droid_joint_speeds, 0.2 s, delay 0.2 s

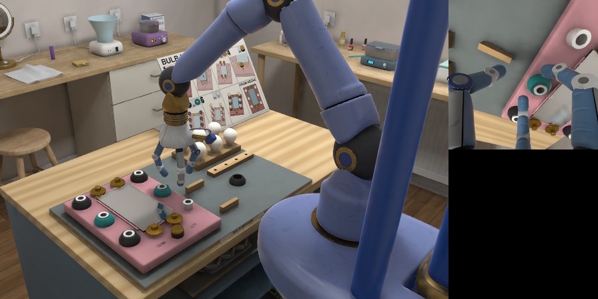R joints 8 36 24 104 -19 45 -62, 489 84 85, 0 0 -100, 4 100 0, 56, tips 0 -36 146, 31 18 146, -31 18 146. Torso joints 572. Base. Camera -315 753 696, 61 -64 -46, -72 -69 1

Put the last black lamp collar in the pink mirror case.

[0.50, -0.16, -0.02, 0.31, 0.03, -0.16, -0.48, 0.60, 0.000, 0.000, 0.000, -0.001, 0.000, 0.005, 0.000, 0.000, 0.000, 0.000, 0.000, 0.000, 0.00]
